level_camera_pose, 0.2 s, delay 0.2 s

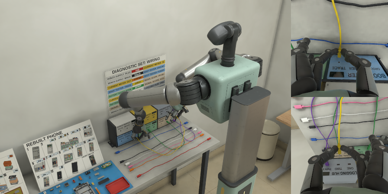R 196 1134 1666, -10 98 15, -82 1 -57, 3, tips 0 -12 144, 23 78 145, 0 9 146, -23 78 145. L -85 1251 1569, -10 98 17, -86 0 -52, 3, tips 0 12 144, 23 -78 145, 0 -9 146, -23 -77 145. Base. Camera 1299, -1 50 86, 100 3 0
R549784666490598515418501443003t500500500i500500500m500500500r500500500 L479813642490598517414500448003t500500500i500500500m500500500r500500500 B500500500

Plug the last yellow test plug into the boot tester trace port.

R549784666490598515418501443000t500522488i500501500m500468478 L479812642490598517414500448000t500475486i500500499m500540471
